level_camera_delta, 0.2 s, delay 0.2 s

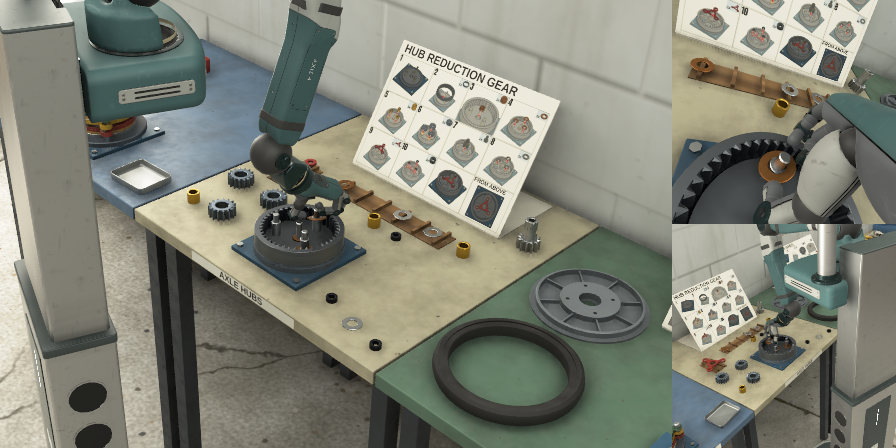R -4 1024 1630, -9 96 26, 95 0 32, 29, tips 16 16 107, 16 77 107, 6 44 74. Base. Camera 1084, 2 54 84, 100 -3 0

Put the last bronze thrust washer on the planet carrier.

R500461500500500500501t500500500i500501500m500500500
